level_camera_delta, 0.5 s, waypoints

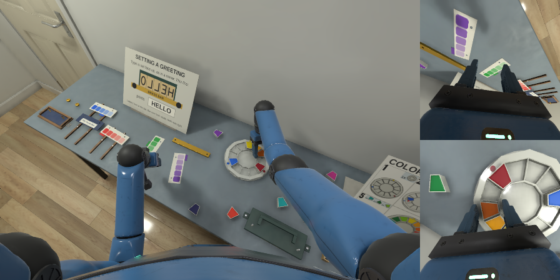R 235 815 458, 10 93 -35, -96 0 -28, 53. L -236 740 367, -2 93 36, -99 2 -11, 53. Base. Head 0 57. Camera 848, 0 84 54, 100 0 0

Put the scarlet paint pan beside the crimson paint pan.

R499484499501499500501 L500500500 B500500500 E500500
